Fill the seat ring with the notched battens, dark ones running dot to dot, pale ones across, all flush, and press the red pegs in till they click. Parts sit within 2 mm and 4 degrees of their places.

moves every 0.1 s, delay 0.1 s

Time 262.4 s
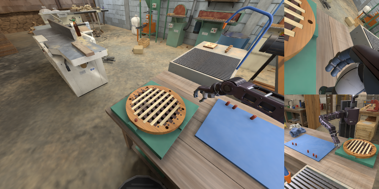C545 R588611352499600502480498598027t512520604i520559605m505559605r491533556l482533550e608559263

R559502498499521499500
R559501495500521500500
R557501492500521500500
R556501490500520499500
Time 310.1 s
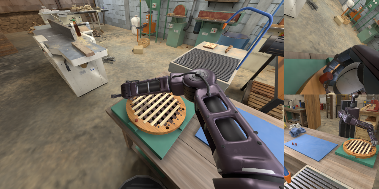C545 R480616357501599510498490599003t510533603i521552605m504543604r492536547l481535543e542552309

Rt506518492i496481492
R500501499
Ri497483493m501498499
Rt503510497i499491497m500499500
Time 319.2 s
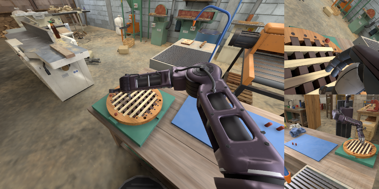C545 R479607358500599511498489599026t513520604i520558606m505558605r492533555l482533550e541547310

B494491489
B492486486
B485473473
B477461461
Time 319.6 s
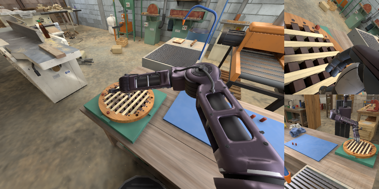C545 R481608358502600510498490600026t513520604i520558606m505558605r492533555l482533550e545547307

B474457456
B477461461
R497500500 B484473473
B493488487
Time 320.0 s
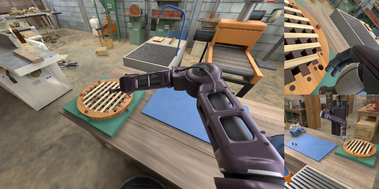C545 R479607359500599511498489599026t513520604i520558606m505558605r492533555l482533550e540547310

hold
hold
hold
hold
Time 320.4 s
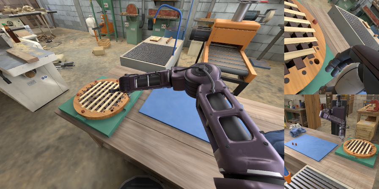C545 R480608358501599510498490599026t513520604i520558606m505558605r492533555l482533550e543547309

hold
hold
hold
R505495499
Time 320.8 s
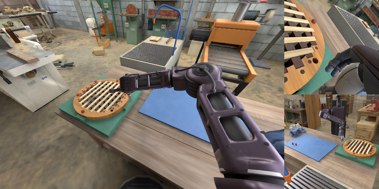C545 R480608358501599510498490599026t513520604i520558606m505558605r492533555l482533550e542547309

R512490499500501500500
R525491499500502500500
R535496499499504500500
R546501500499504500500e538497493
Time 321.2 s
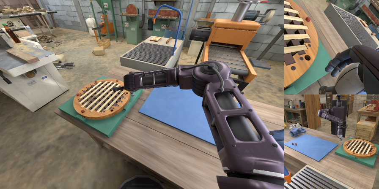C545 R488605358501599510501490599026t513520604i520558606m505558605r492533555l482533550e550545308

R553503500499505500500e542496490
R557503500499505500500e545498487
R557503499499505500500e543500485
R557503499499505500500e543501482
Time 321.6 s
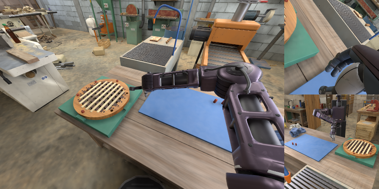C545 R510606358501600509507491599026t513520604i520558606m505558605r492533555l482533550e567544303

R557503499499505500500e540499480
R556503500498506500500
R556503500498506500500
R556503500499505500500
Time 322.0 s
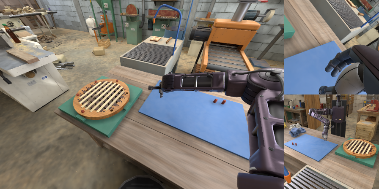C545 R533608358501600506515493599026t513520604i520558606m505558605r492533555l482533550e582544295

R557503499499505499500
R557503499499505499500e529503475
R557503500499506500500e526502475
R557503500499505500500e522501477
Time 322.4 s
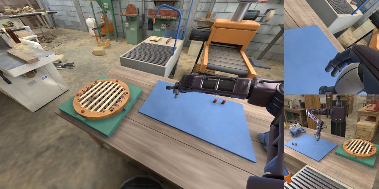C545 R555610358501600505521495598026t513520604i520558606m505558605r492533555l482533550e594546285

R557503500499505500500
R557502500499505500500
R556503499499506500500
R556503499499505500500
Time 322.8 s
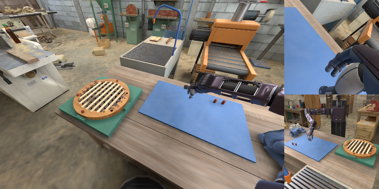C545 R578611358501600503528497596026t513520604i520558606m505558605r492533555l482533550e601548277

R556503499499505500500e510504486
R556502500499505500500e507501489
R557502500499506500500
R557502500500505500500
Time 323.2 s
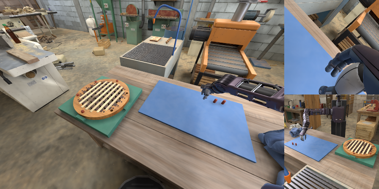C545 R600612358501600502535498594026t513520604i520558606m505558605r492533555l482533550e604549272

R557503499500505500500
R556503500499505500500
R554503500499505500500
R548503500499505500500
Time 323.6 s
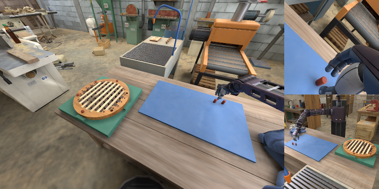C545 R623614358500600500541500591026t513520604i520558606m505558605r492533555l482533550e604553272

R541504499500504499500
R528507500500503499500
R517509500
R507507499
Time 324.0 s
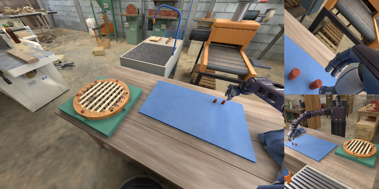C545 R635616359500600500545500589026t513520604i520558606m505558605r492533555l482533550e601558277

hold
hold
hold
hold
R496505501
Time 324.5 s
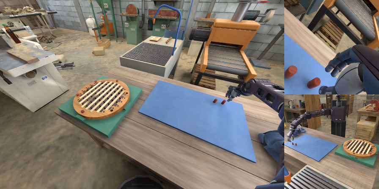C545 R636617358500600500545500589026t513520604i520558606m505558605r492533555l482533550e601558277

R494511502500501500500
R494514502
R497513500
R498510499
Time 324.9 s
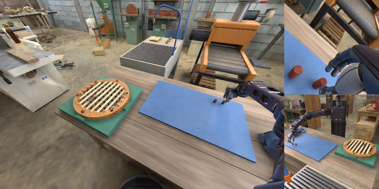C545 R635622359500600500546500589026t513520604i520558606m505558605r492533555l482533550e599561278

R499507498t500505500i500494500m500496500
R499504499
Rt500505500i500493499m500496500
Rt500504500i500493499m500496500
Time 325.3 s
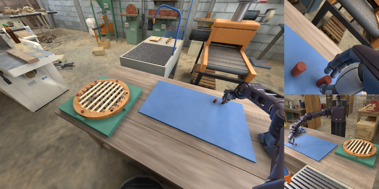C545 R635625359500600500546500589016t513525604i520552605m505554605r492533555l482533550e599562279

R498499499t500504500i500494500m500496500
Rt500504500m500496500
Rt500499500i499501500m500495500
Rm500495500
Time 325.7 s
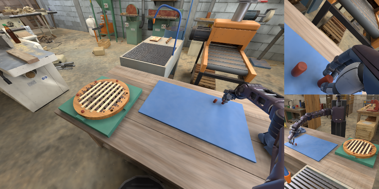C545 R635625359500600500546500589011t512526605i520549606m505550605r492533555l482533550e599562279

Rt501505499i499496499m500500499
R499496499t501512497i499493499m500500499r500501499l500500499
R499493499t500511497i500494499r500500497l501500498
R499490499i499494498m500497499
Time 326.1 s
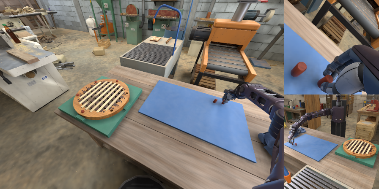C545 R635624359500600500546500589009t512527604i520549606m505550605r492534554l482533549e599562279

R499487498t501509497i499493497m500496498r500500498l501500498e503491498
R499484499t502509498r500500498l500500498e502489498
R498482499t503510497r500500498
R498484499r500500498l500500498
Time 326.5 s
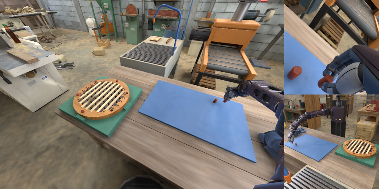C545 R635619359500600500546500589009t512527604i521548606m505549605r492533551l482533546e600558278

R498488499t503511497r500500498
R499493499i498493498r500500498l501501498
Rr500501498
Rl500501499
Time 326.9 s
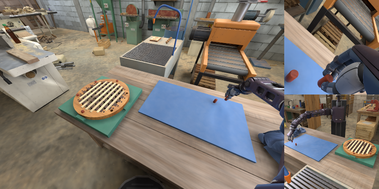C545 R635616359500600500546500589009t512528604i521548606m505549605r492534549l483534544e601557277

Rt502511497i498492497m500496499
Rr500501499l500501499
R495498498500499500500t503512496m500496498l500501499
R488495497500498500500
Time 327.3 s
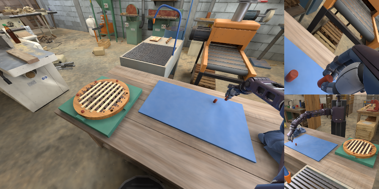C545 R634616359500600500546500589009t512527605i521548606m505549605r492535548l482535543e601556277

R477492496500497500500t503513496i498492497r499501499
R467492495501496500500
R457494493501495500500
R449495493501494500500r500501500e508490485
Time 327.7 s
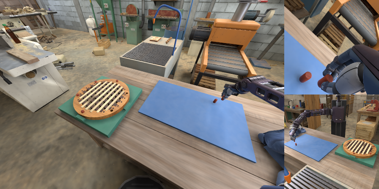C545 R623613358500600501541499591008t512528604i521548606m505549605r491536547l482535543e604552271

R443496492501493501500e506491489
R441497492501492501500e503492494
R441498491501492501500
R441498491500493501500
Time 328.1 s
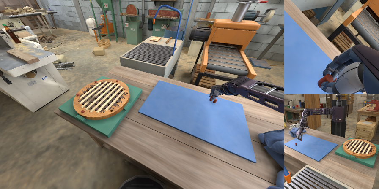C545 R601612355500600502532498595008t512528604i521548606m505549605r491536547l482535543e606549268

R442497491500493501500
R441497492501492501500
R441498492501492501500e494496510
R441498492501493501500i498491496e490495516
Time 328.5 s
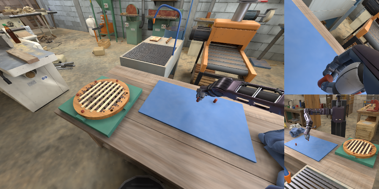C545 R578611352499600503522497597008t512528604i521548606m505549605r491536547l482535543e605548270

R441497492500493501500e489494517
R442497492500493500500e487496519
R442498491500492500500e485497521
R441498491501492501500e482498523
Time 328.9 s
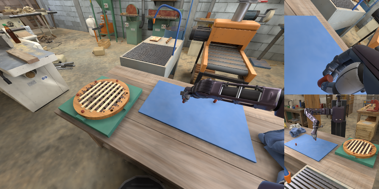C545 R556610349498600504513497599008t512528604i521548605m505549605r491536547l482535543e600546278

R441498491501492501500e480497524
R442498492501493501500e476499526
R442497492501493501500e472498527
R441498492500493501500e470498527
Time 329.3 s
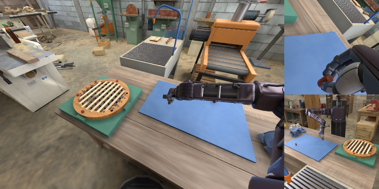C545 R533610346497600505503495600008t512528604i521548605m505549605r491536547l482535543e590546288

R441497491501492501500e467497526
R442497492501492501500
R442497492501492501500
R442498492500493501500
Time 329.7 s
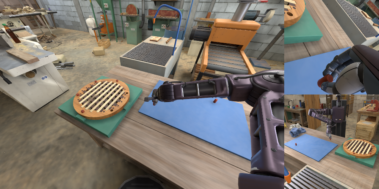C545 R511609343495600505492494600008t512528604i521548605m505549605r491536547l482535543e577545298

R442498491501493501500e459500520
R441498491501493501500t504513496i497490496m500496499e456498518
R442497491501493501500
R442497491501493501500
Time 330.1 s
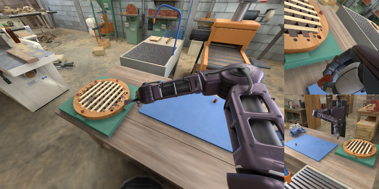C545 R488608340494600505483494598008t513528604i520548605m505549605r491536547l482535543e560545306

R442498491501492501500
R442499492501492501500e454502507
R446500492500493501500
R454501493501494501500
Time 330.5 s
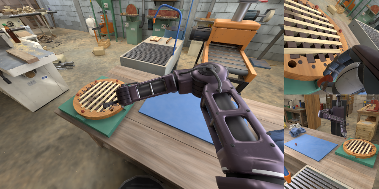C545 R466608337492600505473493596008t514527605i520548605m505549605r491536547l482535543e541546309

R464503494501496501500
R474505496501497501500
R484505497
R493503499500499500500
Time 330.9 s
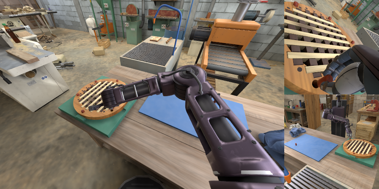C545 R455609336491599506469492595008t514527605i520548605m505549605r491536547l482535543e532549309

hold
hold
Rt502513496m500497499
hold
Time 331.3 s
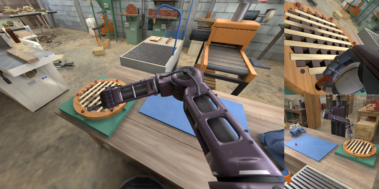C545 R454610336491599505469492595008t514527605i520548605m506549605r491536547l482535543e531550309

hold
R500500499
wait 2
R500502500500500496500
R499504500499500493500
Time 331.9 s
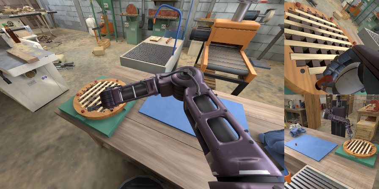C545 R454610336492599505469492595008t513527605i520548605m506549605r491536547l482535543e531550309

R499504500e493506500
Re499510500
R500502499
R500504499e502512501
